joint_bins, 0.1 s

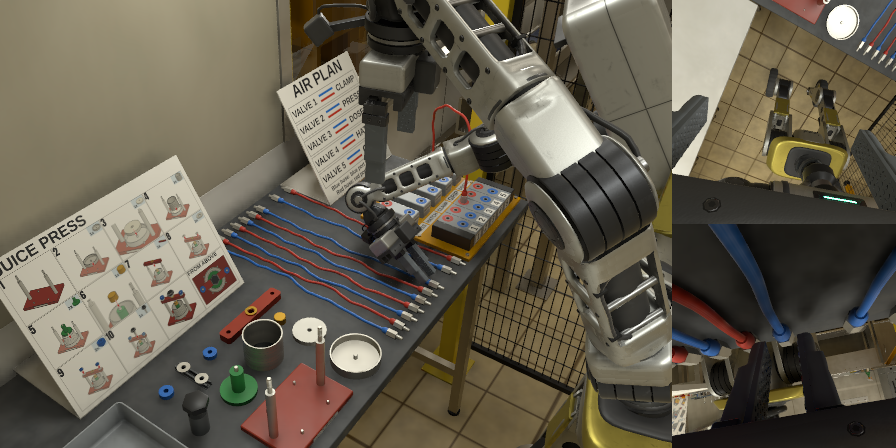R joints 71 31 -100 53 -61 107 -145, 384 -230 27, -77 19 -61, -24 -97 0, 22. L joints 162 23 -127 68 149 -115 36, 361 181 564, 0 0 -100, 0 -100 0, 110. Torso joints 468. Base. Camera 183 828 952, 28 -75 -60, -93 -36 0

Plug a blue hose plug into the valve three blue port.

127 128 128 128 128 127 128 50 128 128 128 128 128 128 128 255 128 128 128 128
